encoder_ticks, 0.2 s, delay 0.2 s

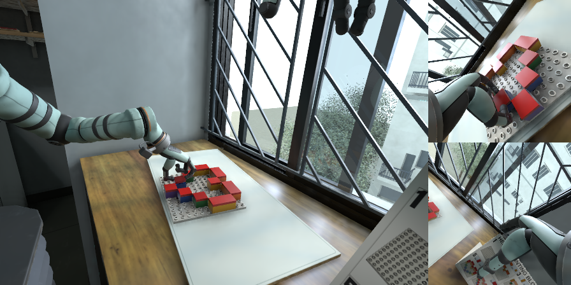R joints 128 79 -79 118 -119 102 -143, 469 -170 403, 0 0 -100, 100 0 0, 81, tips 13 -10 103, 18 89 104, 3 90 105. L joints 30 49 -28 121 56 -95 73, 488 218 37, 0 1 -100, -100 9 1, 17, tips 13 -20 90, 14 -60 92, 5 -37 54. Torso joints 188. Camera 296 -316 356, 47 82 -33, 88 -48 5
3509,2942,1152,3393,692,3206,425,81,13,-10,103,18,89,104,3,90,105,2389,2600,1732,3424,2682,970,2880,17,13,-20,90,14,-60,92,5,-37,54,188

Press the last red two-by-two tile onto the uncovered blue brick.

3509,2942,1153,3393,692,3206,425,81,13,-10,103,18,89,104,3,90,105,2399,2605,1738,3432,2703,951,2889,16,14,-21,91,14,-58,91,5,-36,63,188
